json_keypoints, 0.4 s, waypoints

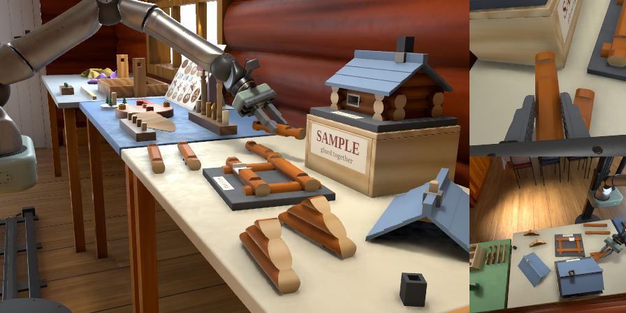R 716 -285 85, 37 -69 -62, -93 -33 -18, 28. Base. Camera 119 -1352 317, 39 88 -25, 91 -41 1
{"arm": {"points": [672.2, -202.0, 159.2, 738.7, -277.1, 89.0, 694.0, -293.2, 80.5]}, "base": [0.0, 0.0, 0.000]}

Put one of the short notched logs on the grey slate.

{"arm": {"points": [577.5, -262.8, 173.7, 665.8, -305.8, 102.1, 638.9, -332.5, 95.3]}, "base": [0.0, -0.6, 0.000]}
